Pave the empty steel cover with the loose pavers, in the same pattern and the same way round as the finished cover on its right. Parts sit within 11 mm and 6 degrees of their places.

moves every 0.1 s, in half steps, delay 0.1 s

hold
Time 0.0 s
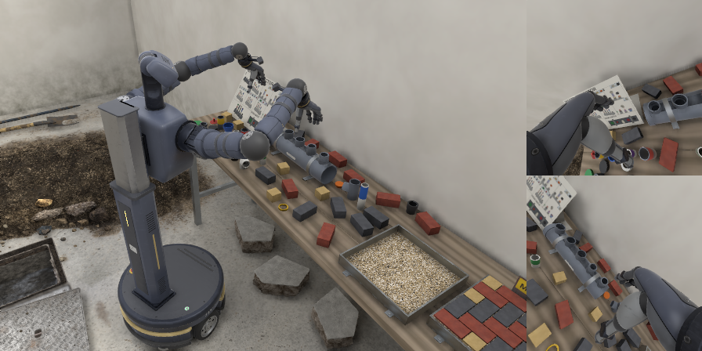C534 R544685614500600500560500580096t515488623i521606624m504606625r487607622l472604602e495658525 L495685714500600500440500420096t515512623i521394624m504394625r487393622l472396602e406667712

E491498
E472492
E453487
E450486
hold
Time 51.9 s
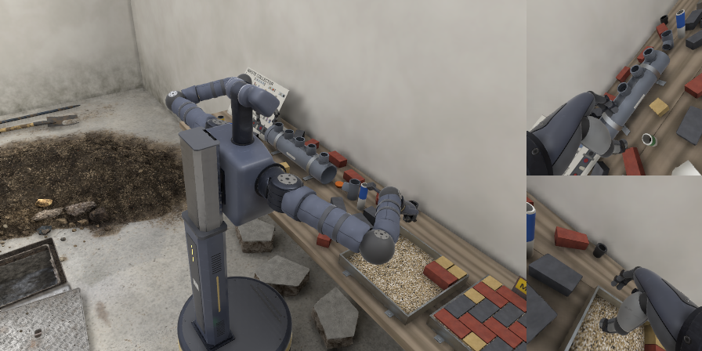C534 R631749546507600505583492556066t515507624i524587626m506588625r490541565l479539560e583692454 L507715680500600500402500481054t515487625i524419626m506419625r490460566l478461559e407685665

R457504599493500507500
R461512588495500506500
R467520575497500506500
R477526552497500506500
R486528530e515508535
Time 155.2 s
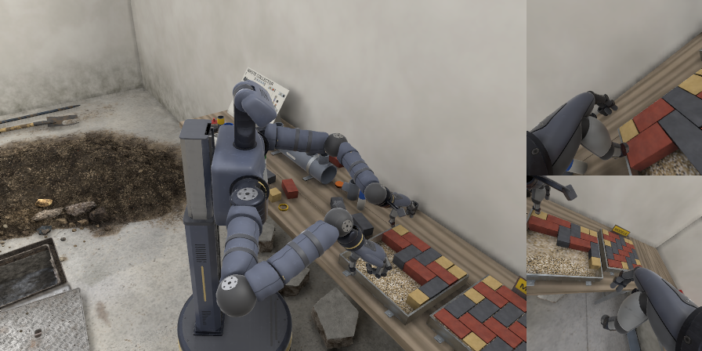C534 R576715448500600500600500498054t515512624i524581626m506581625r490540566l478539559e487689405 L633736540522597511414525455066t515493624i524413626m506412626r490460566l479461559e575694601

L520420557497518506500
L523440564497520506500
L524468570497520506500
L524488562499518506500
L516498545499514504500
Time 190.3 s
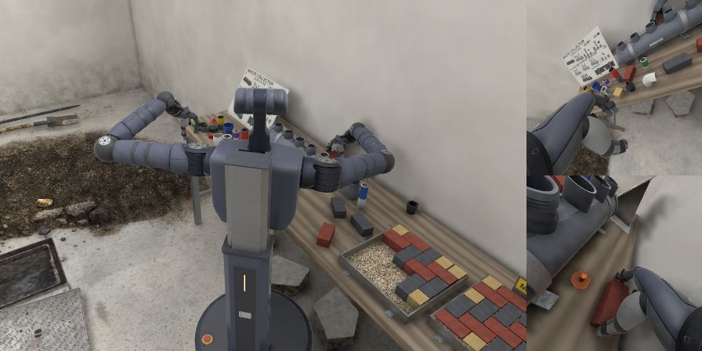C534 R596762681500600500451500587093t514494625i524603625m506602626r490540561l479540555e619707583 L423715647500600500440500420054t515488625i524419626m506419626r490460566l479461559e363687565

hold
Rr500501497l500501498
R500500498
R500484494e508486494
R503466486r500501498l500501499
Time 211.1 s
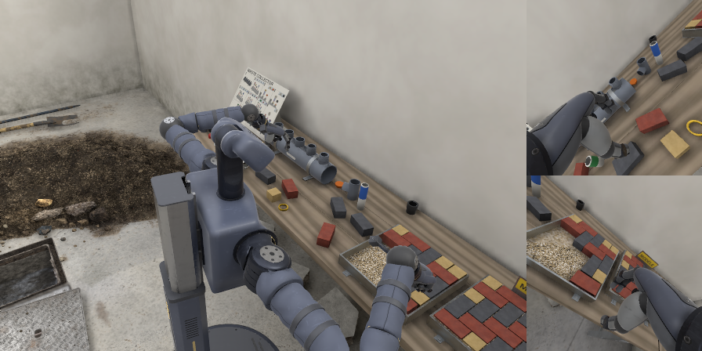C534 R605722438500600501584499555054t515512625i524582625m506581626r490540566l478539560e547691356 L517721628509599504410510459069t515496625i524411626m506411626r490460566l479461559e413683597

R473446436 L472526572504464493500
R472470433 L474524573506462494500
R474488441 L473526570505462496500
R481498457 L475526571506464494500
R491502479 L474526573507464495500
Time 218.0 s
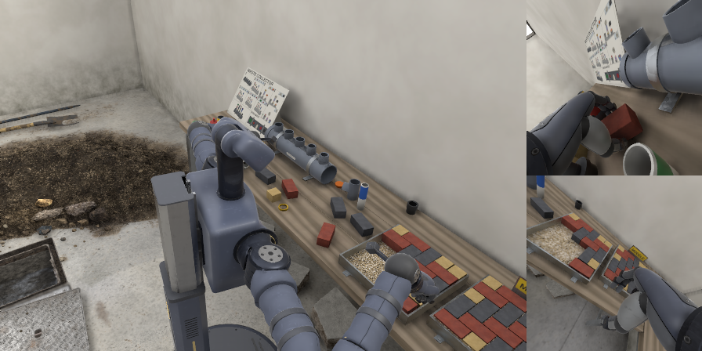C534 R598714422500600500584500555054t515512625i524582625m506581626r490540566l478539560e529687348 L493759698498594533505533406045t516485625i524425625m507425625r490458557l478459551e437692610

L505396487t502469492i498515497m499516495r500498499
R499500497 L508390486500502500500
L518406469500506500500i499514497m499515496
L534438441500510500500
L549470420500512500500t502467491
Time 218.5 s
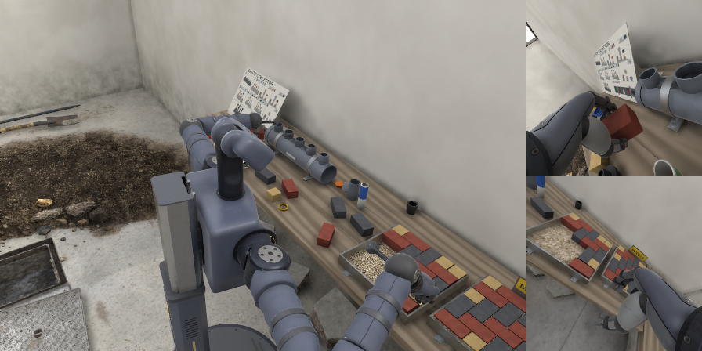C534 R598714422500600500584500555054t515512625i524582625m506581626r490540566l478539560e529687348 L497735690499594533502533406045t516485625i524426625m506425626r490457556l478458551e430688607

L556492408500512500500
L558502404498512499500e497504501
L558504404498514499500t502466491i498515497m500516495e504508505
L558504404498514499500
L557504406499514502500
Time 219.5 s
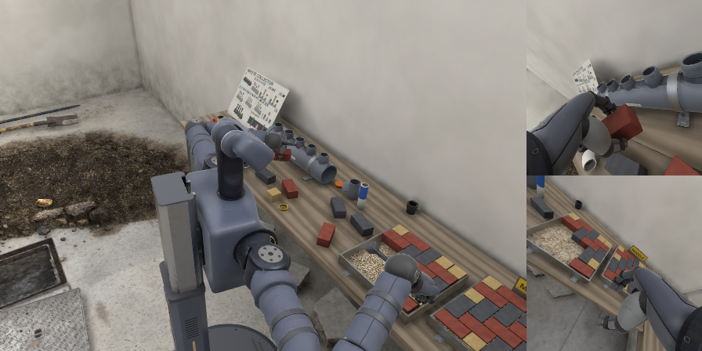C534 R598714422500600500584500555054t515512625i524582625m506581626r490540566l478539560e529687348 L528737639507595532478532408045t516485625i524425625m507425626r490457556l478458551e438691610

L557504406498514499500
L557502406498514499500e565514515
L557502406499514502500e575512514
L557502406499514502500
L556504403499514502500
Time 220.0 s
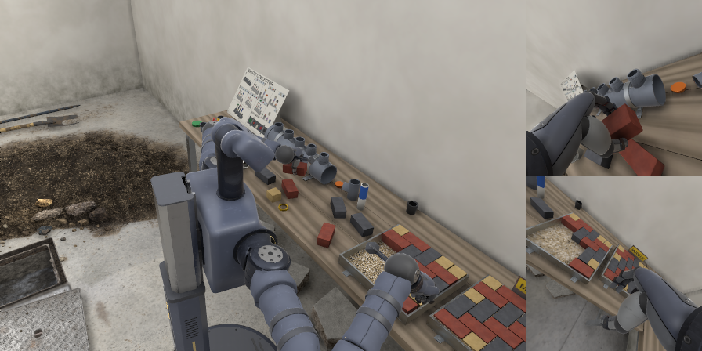C534 R598714422500600500584500555054t515512625i524582625m506581626r490540566l478539560e529687348 L544738614511595530466532411045t516485625i524425625m507425626r490457556l478458551e457696614

L556504403500514500500
L557502406500514500500
L557502406498514499500e599512486
L557504406497514501500
L555504405499514502500
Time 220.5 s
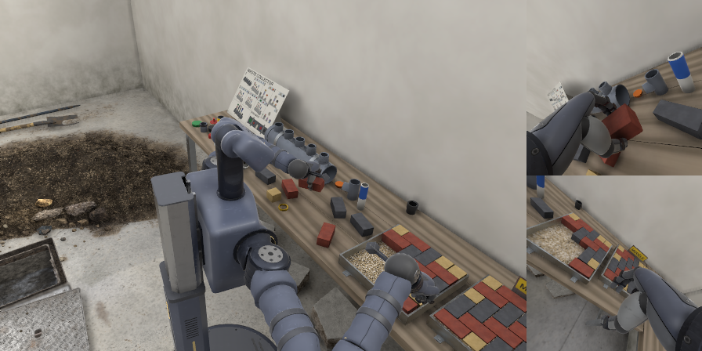C534 R598714422500600500584500555054t515512625i524582625m506581626r490540566l478539560e529687348 L559740588515595527455531416045t516485625i524425625m507425626r490457556l478458551e483701611

L555504405499514502500
L556502408500514500500e593514459
L556502408498514499500e591508451
L555502405498514499500e586508448
L555502405500514500500e583510442
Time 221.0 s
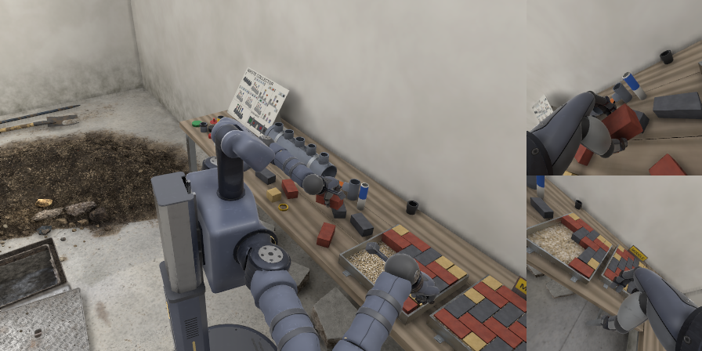C534 R598714422500600500584500555054t515512625i524582625m506581626r490540566l478539560e529687348 L575742563518595524444530422045t516485625i524425625m507425626r490457556l478458551e509705599

L555502405500514500500e577506439
L555502405500514500500e570508434
L555502405500514500500e565506431
L554504407498514499500e559502430
L556502408498514499500e554498432
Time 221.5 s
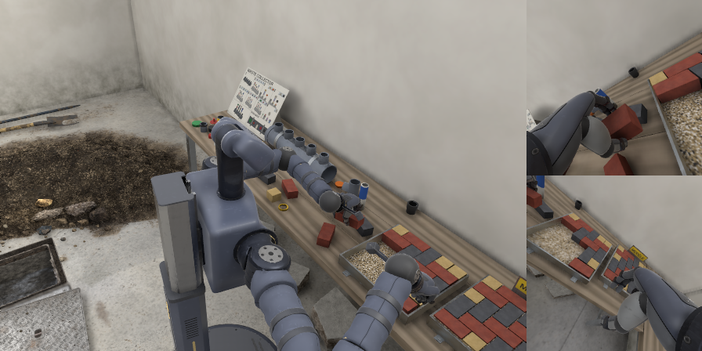C534 R598714422500600500584500555054t515512625i524582625m506581626r490540566l478539560e529687348 L590743537520595522435530430045t516485625i524425625m507425626r490457556l478458551e528707581

L556502408500514500500e550500425
L555502405500514500500e545500422
L555502405498514499500e540500419
L554502407498514499500e536496419
L556502408500514500500e530496416
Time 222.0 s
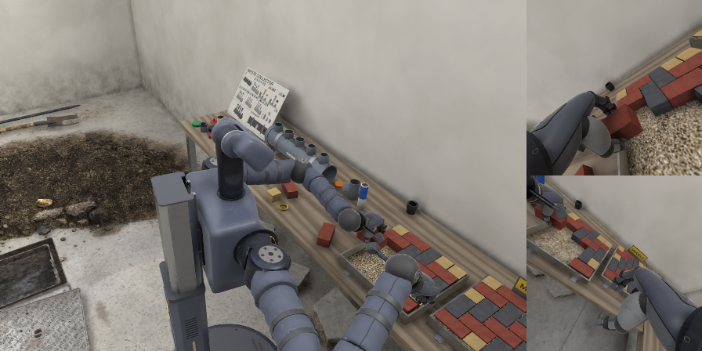C534 R598714422500600500584500555054t515512625i524582625m506581626r490540566l478539560e529687348 L606745511522596519426529439045t516485625i524425625m507425626r490457556l478458551e540706559

L554504411500514500500e525494417
L547508419498514499500e518496425
L537514436498510499500
L525520457498506499500
L514518476500504500500
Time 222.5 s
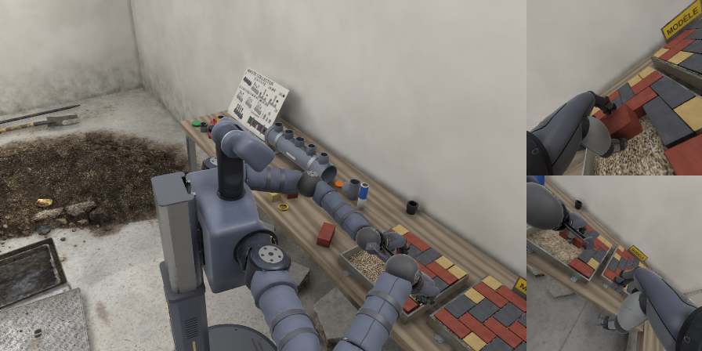C534 R598714422500600501584500555054t515512625i524582625m506581626r490540566l478539560e529687348 L617749492523596516421528446045t516485625i524425625m507425626r490457556l478458551e544707540

hold
L500500500
hold
hold
hold
L501510503
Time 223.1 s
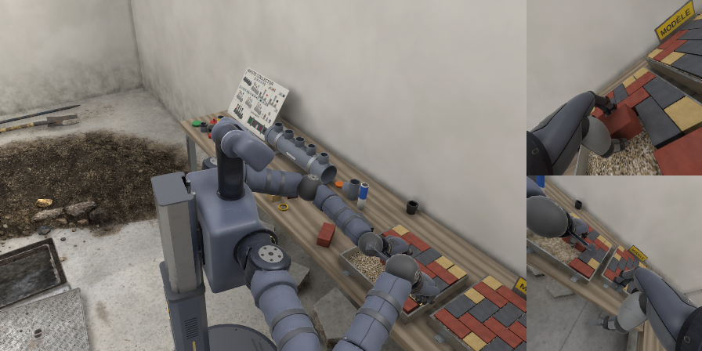C534 R598714422500600501584500555054t515512625i524582625m506581626r490540566l478539560e529687348 L618750491524596516420529447045t516485625i524425625m507425626r490457556l478458551e544708539

L500526504
L500536504
L500536500
L500534496
L500530496t501474495i499511498m499513496
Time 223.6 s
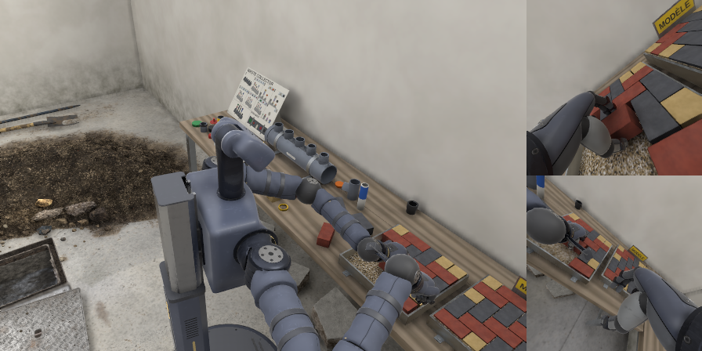C534 R598714422500600501584500555054t515512625i524582625m506581626r490540566l478539560e529687348 L619758491524596516420529447045t516485625i524425625m507425626r490457556l478458551e543713538

L499518497t500491499i500504499m500504499e500502496
L500506500t500501500i500499500m500499500
Lt500501500i500498500m500497500
L499500502t500502500i500497500m500497500
L498492503499500502500t500503500i500496500m500496500
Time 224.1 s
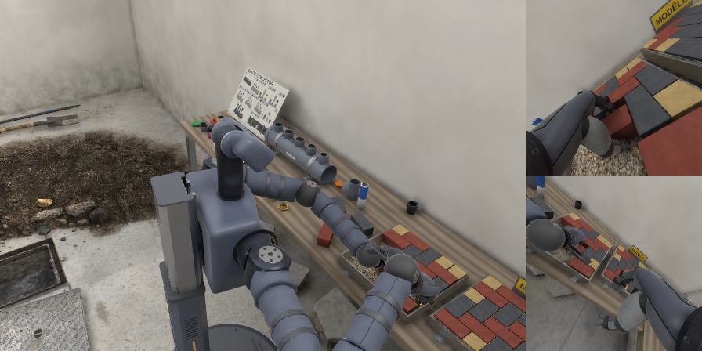C534 R598714422500600501584500555054t515512625i524582625m506581626r490540566l478539560e529687348 L619762491524596516420529447050t515488625i524423625m506423626r490457556l478458551e543713537

L497484505t500505499i500493500m500494500r500500503l500500502
L498478508499502502500t500503500i500495500r500502506l501502505
L499480509t499500500r500504505l500501503
L511486513t500498500r500502505l501502505
L524496519r500499503
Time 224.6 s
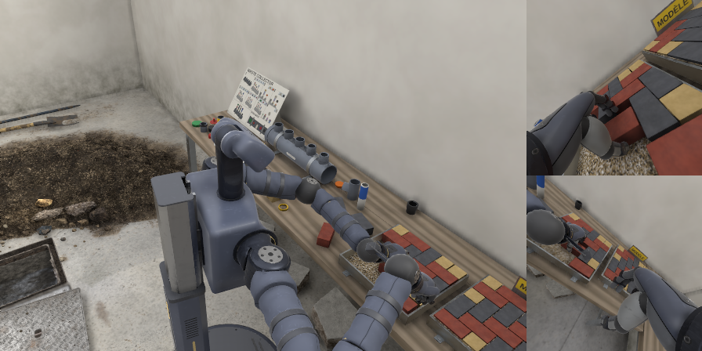C534 R598714422500600501584500555054t515512625i524582625m506581626r490540566l478539560e529687348 L619758492523596515419527448060t515491624i524417625m506417626r490460561l478460555e543711540

L527500521r500499503l501501504
L523500516t500496500r500500502l500500502
L515500511t500496500
Lt500495500r500501501
Lm500499500
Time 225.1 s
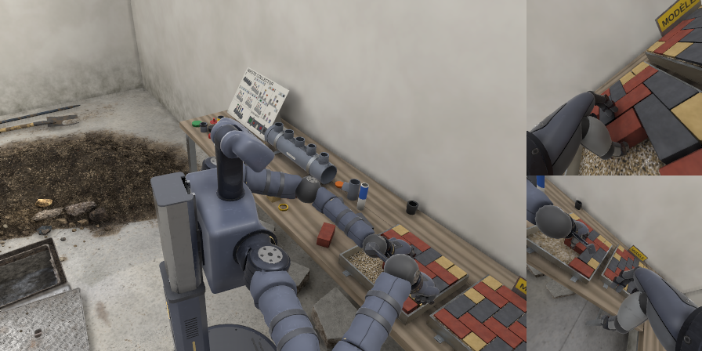C534 R598714422500600501584500555054t515512625i524582625m506581626r490540566l478539560e529687348 L624757496523596515419527448059t515491624i524417625m506417625r490459565l478461559e543710540

L499500502t500496500
L499496502t500501500i500496500m500495500
L498476499m500496500
L495456501t500502500
L487454527496504502500t500502500e500474544
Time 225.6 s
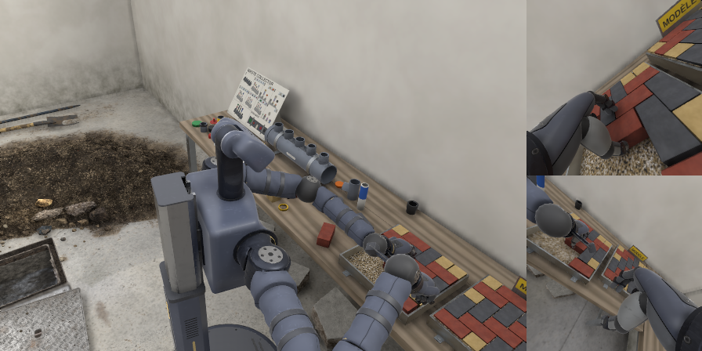C534 R598714422500600501584500555054t515512625i524582625m506581626r490540566l478539560e529687348 L624754496523596515419527447063t515491624i524413625m506413626r490460566l478461559e544709541

L480464558496508507500t500502500e491478576
L476482585494508510500e479490596
L471496599494510510500t500501500e468496606
L470502603494510510500e458500608
L470502603493510512500e453496600
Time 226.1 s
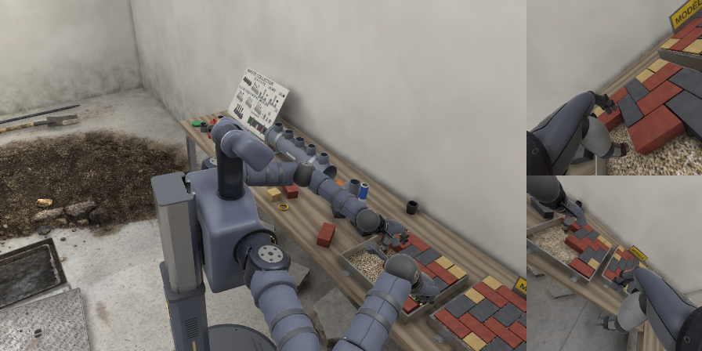C534 R598714422500600501584500555054t515512625i524582625m506581626r490540566l478539560e529687348 L617748515517598510414520453065t515493624i524413625m506413625r490460566l478461559e537706566

L469504602493510512500
L469504602495512513500
L469504602495512513500
L470506603495510513500e437492572
L474512593496508511500e443492559
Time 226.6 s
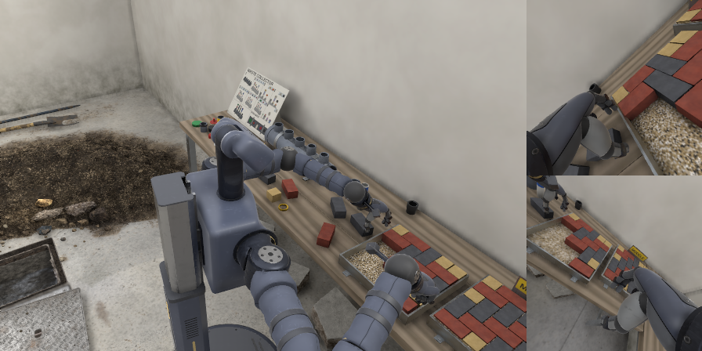C534 R598714422500600501584500555054t515512625i524582625m506581626r490540566l478539560e529687348 L608749542506600503408507461065t515493624i524413625m506413625r490460566l478461559e521705589

L477520579497508510500e451498545
L482528554496506507500
L490530533498504503500
L495520516
hold
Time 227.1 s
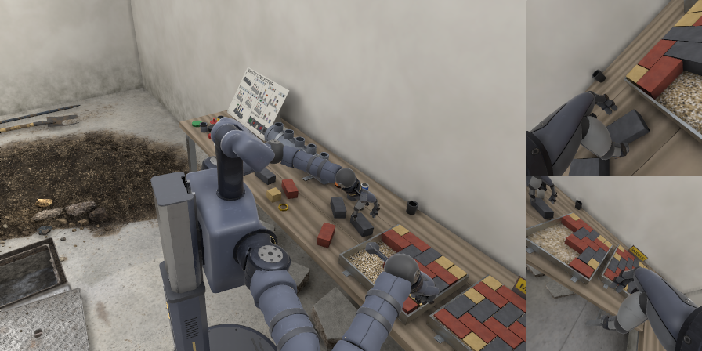C534 R598714422500600501584500555054t515512625i524582625m506581626r490540566l478539560e529687348 L603756558500600500406500466065t515493624i524413625m506413625r490460566l478461559e513706596

hold
hold
L500520500
L502540501t500495500i500504500m500504500
L502542501t500488500i500512500m500512500
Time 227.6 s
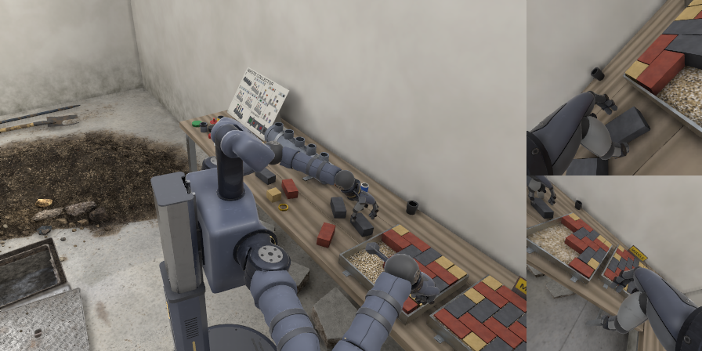C534 R598714422500600501584500555054t515512625i524582625m506581626r490540566l478539560e529687348 L604760558500600500406500466064t515493624i524414625m506414626r490460566l478461559e513708595

L500526500500502500500t500488500i500512500m500512500
L500512500t500489500i500512500m500512500
Lt500501500i499500500m500500499
Lt501484498i499507499m500507498r500500499l500500499
Lt503467491i498515497m499514495r500500497l501500497
Lt504456484i498522494m499520493
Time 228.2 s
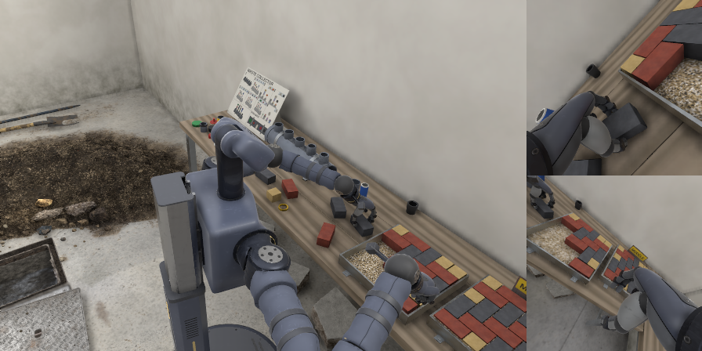C534 R598714422500600501584500555054t515512625i524582625m506581626r490540566l478539560e529687348 L604764558500600500406500467044t515483625i524424625m507424625r490460565l478461559e512710595

Lt504458484m499520493r500500497l501499497
L500498500t504456483i498525493m499523492r500500497l501500498
L501480494500502500500l500500498
L501458487500506500500r500500497l500500498
L503432471500514500500e511464502
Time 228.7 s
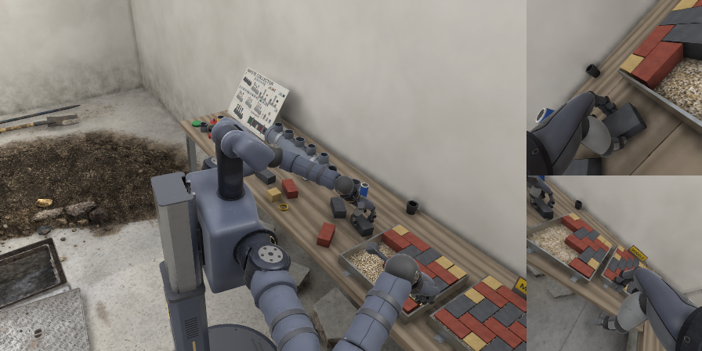C534 R598714422500600500584500555054t515512625i524582625m506581626r490540566l478539560e529687348 L604762558500600500405500468042t515482624i524425625m506425625r490460561l479460555e513709595

L501422459500522500500t504458484i498523494r500499497l500499498
L501434447500528500500t504459485i498522494m500521493l500499498
L501458438500532500500t504460485
L501478434500534500500t504461486r499499499l500499499
L501488434500536500500i498521494m499520493l500499499
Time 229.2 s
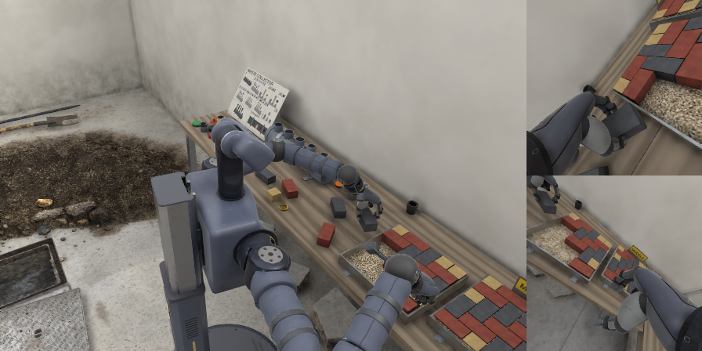C534 R598714422500600500584500555054t515512625i524582625m506581626r490540566l478539560e529687348 L604747545500600500400500491042t515482624i524425625m507425625r490459557l478459552e517702593

L501492434498536499500t504461487i498521495r500499499
L500494436498534499500e520496482
L501494434500534500500e521496480
L501494434500536500500t504462487r499498499e522496478
L501494434500536500500
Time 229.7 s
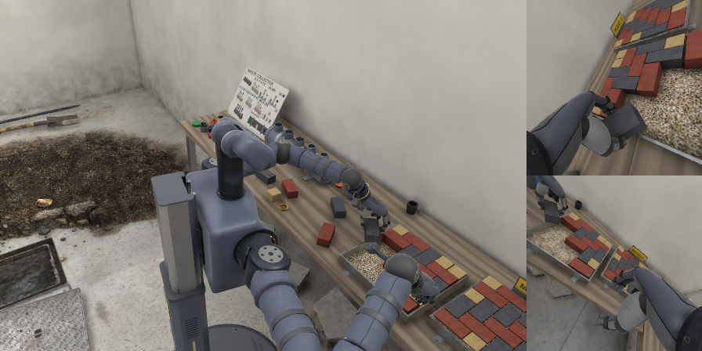C534 R598714422500600500584500555054t515512625i524582625m506581626r490540566l478539560e529687348 L605746527500600500403500524042t515482624i524425625m507425625r490458556l478458551e523702587

L501492434498534499500
L499492434498534499500
L500494436500534500500
L500494436500534500500
L501494434498536499500
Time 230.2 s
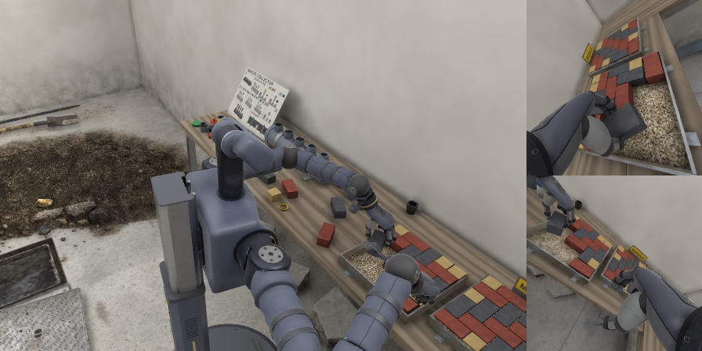C534 R598714422500600500584500555054t515512625i524582625m506581626r490540566l478539560e529687348 L605745509500600500416500554042t515482624i524425625m507425625r489457556l478458551e530703579

L501496434498536499500
L500498436500534500500
L500504440500530500500e526500455
L499510446500528500500
L500514461498522499500
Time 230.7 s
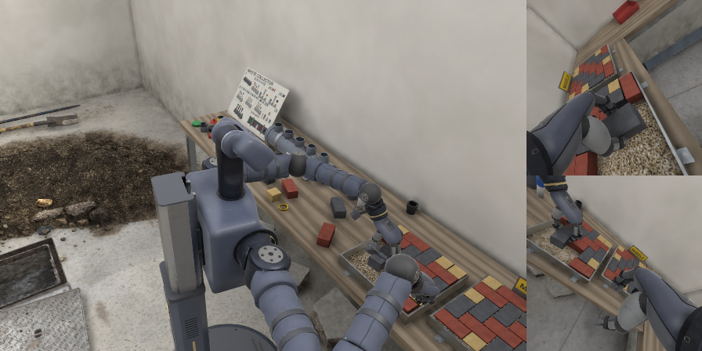C534 R598714422500600500584500555054t515512625i524582625m506581626r490540566l478539560e529687348 L605746492499600500437500578042t515482624i524425625m507425625r489457556l478458551e537704567

L500514472498516499500
L499508486
Lt504463488i497520495m499519494
hold
L499498502
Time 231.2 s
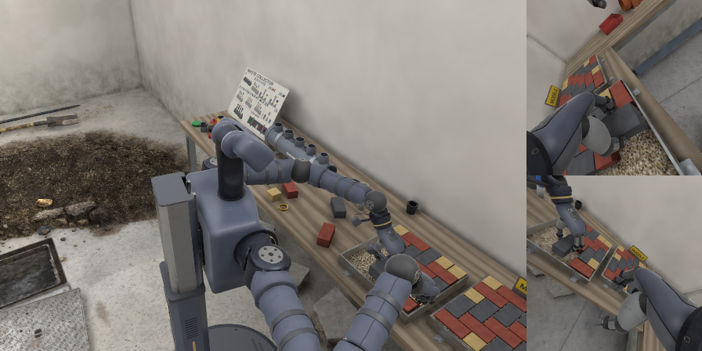C534 R598714422500600501584500555054t515512625i524582625m506581626r490540566l478539560e529687348 L605749486500600499445500584042t515482624i524425625m507425625r489457556l478458551e538706564

hold
Lt504462487
L500500500
L499504502
L499520502502502501500
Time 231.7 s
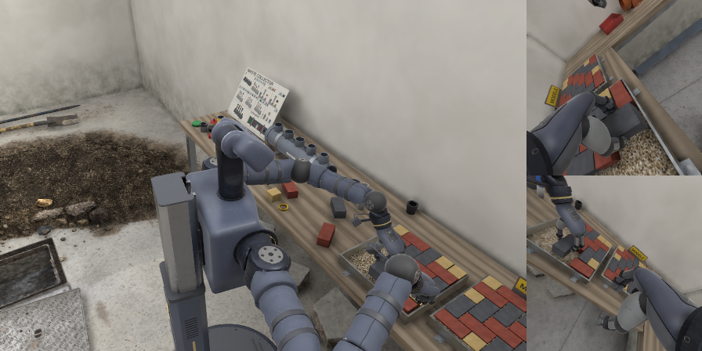C534 R598714422500600501584500555054t515512625i524582625m506581626r490540566l478539560e529687348 L606749486500600499445500583042t516482624i523425625m507425625r489457556l478458551e538706564

L499542502
L498550499
L500540500
L500526500t501480496i499511498m499510498
L499512502t499500500i500501500m500501500
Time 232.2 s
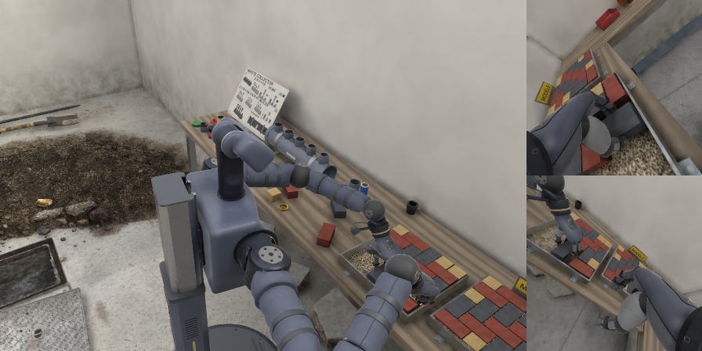C534 R598714422500600501584500555054t515512625i524582625m506581626r490540566l478539560e529687348 L606760487499600500446499584042t516482624i523425625m507425625r489457556l478458551e537712562

Lt500501500i500499500m500499500
L499502502t500502500i500497500m500497500
L499500502493500496500t501502500i500496500m500496500
L499492502480500486500t500508500i500492500m500492500r500501502l500501501e479518532
L499486502472500481500t500505500i500495500m500496500r500502504l501502503
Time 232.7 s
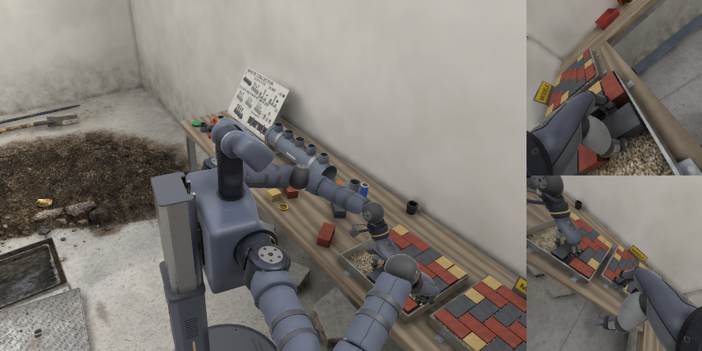C534 R598714422500600501584500555054t515512625i524582625m506581626r490540566l478539560e529687348 L606760487502600496446504584051t516486625i523421626m507421626r489457556l478458551e535714566

L500484500468500479500t499502500i500499500m500499500r501504505l501502506
L503490495474500485500t500498500i500502500r500501506l500500504
L509496489488500493500r500500504l500500503
L512498479t500496500r500499503l500500502
L514500476t499495500r500500502
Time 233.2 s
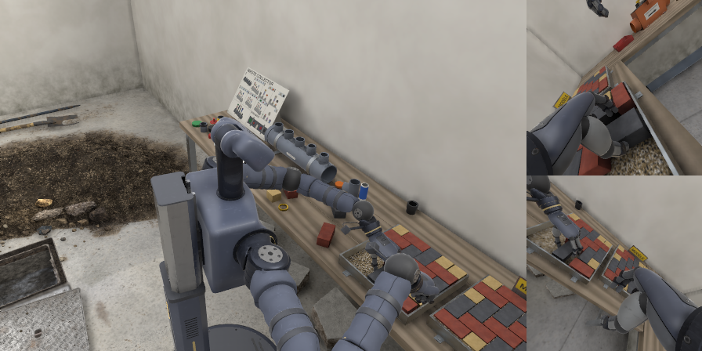C534 R598714422500600500584500555054t515512625i524582625m506581626r490540566l478539560e529687348 L607757485515596477448528581058t515492625i523418626m507418626r490459563l478460557e531721569

L513500478t499494500r500500502l500500502
L510500483t499495499
L507500488t500495499l501500501
Lt500495499
L503500495m500493501l501501500
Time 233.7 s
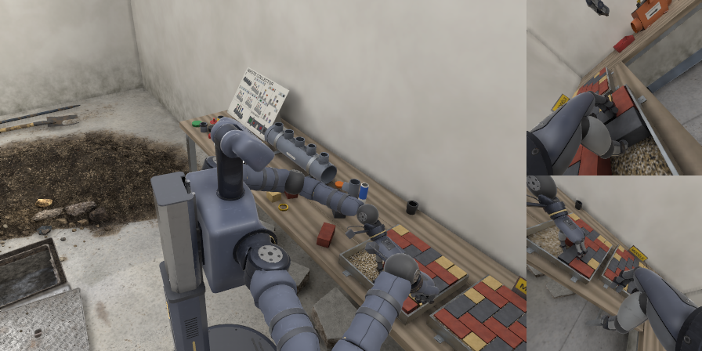C534 R598714422500600500584500555054t515512625i524582625m506581626r490540566l478539560e529687348 L610757480515596477448528581052t515489624i523419626m506424624r490459565l478460559e533720565

Lm500492501r500501501
Lm500490502
Lt501496500m500490502
Lm499500500
Lm500503499
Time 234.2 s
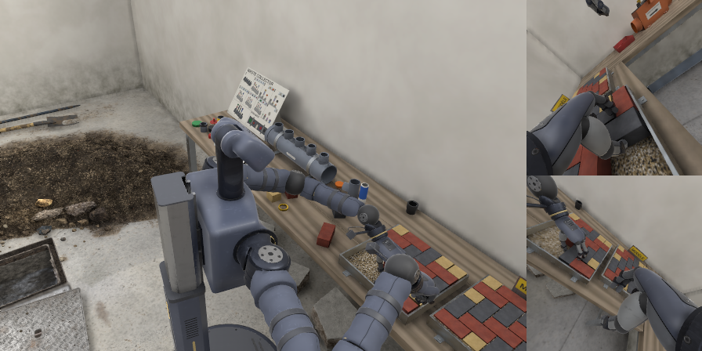C534 R598714422500600501584500555054t515512625i524582625m506581626r490540566l478539560e529687348 L610757480515596477448528581056t514488624i523419626m506415626r490460566l479461559e533720564

L500492500t501503501i500494500m500498500
L498472503t501504501m500496500
L495456513500498500500t501505501m500496500
L488462541502490501500t500504500e489472542
L481476568505480503500
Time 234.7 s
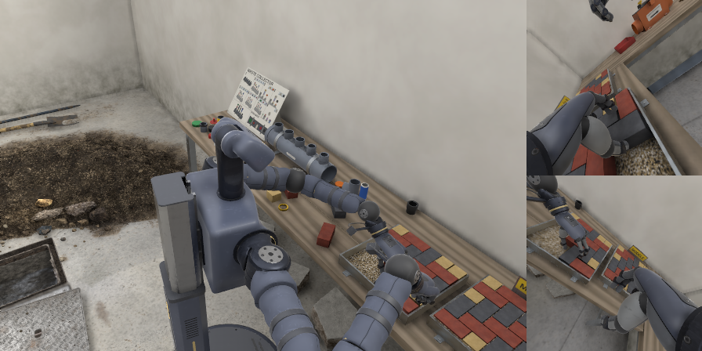C534 R598714422500600501584500555054t515512625i524582625m506581626r490540566l478539560e529687348 L609751482515596477447527580064t516492625i523413626m506413625r490460566l479461559e532716569

L477486591506474506500
L474492601506472506500
L475494603506470506500
L476494602506470506500
L476496602505472507500
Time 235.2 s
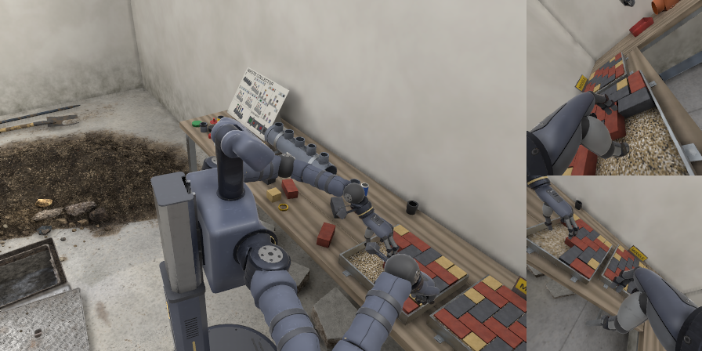C534 R598714422500600501584500555054t515512625i524582625m506581626r490540566l478539560e529687348 L603748507515598486427521565066t515494625i523413626m506413625r490460566l479461559e520712587

L475496603505472507500e448482553
L475494603505470507500e448476551
L475494603505470507500
L474496601505472507500
L476496602504472509500
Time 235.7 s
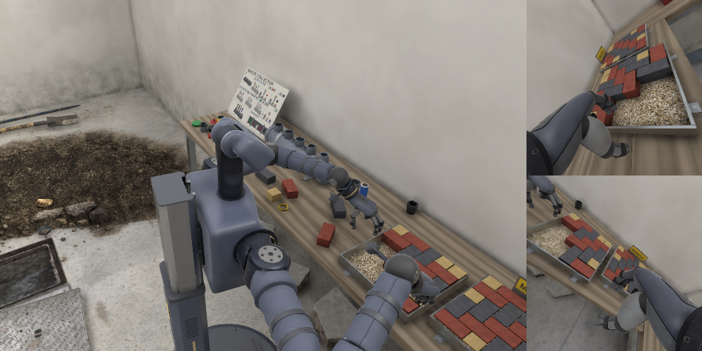C534 R598714422500600501584500555054t515512625i524582625m506581626r490540566l478539560e529687348 L596747536512599494411513543066t515494625i523413626m506413625r490460566l479461559e505708601

L475494603502470508500
L475494603502470508500
L475494603502472508500
L476494604502472508500e452480523
L476496604502470508500e457480519
